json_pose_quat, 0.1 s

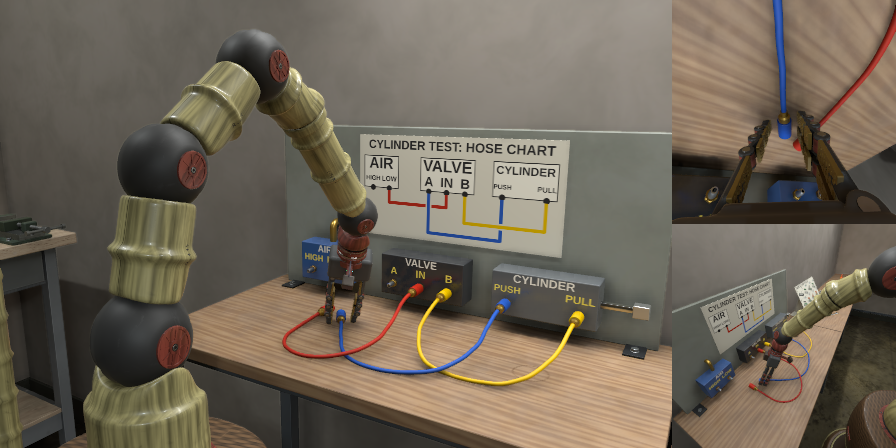R 657 -86 26, 36 23 -90, -29 95 13, 42. Base. Camera -592 -462 513, 93 29 -21, 30 -96 -1
{"arm": {"position": [0.657, -0.086, 0.026], "rotation": [0.199, -0.132, 0.967, 0.092], "gripper": 0.042}, "base": [0.000, 0.000, 0.000]}

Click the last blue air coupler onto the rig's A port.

{"arm": {"position": [0.657, -0.085, 0.023], "rotation": [0.199, -0.132, 0.967, 0.093], "gripper": 0.012}}
